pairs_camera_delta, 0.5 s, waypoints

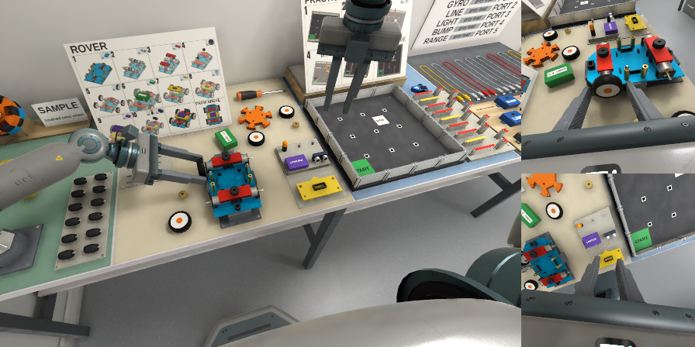R 170 -152 543, 0 60 80, 97 19 -14, 32. L -173 -13 686, 79 18 58, 25 77 -58, 70. Base. Camera 588, 0 -60 -80

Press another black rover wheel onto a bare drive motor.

R: position x=+0 y=+0 z=+0 | L: position x=-25 y=-9 z=-28 rotation rx=-2.6 ry=-0.6 rz=-0.8 | base forward=+0 left=+0 turn_left=+0.0
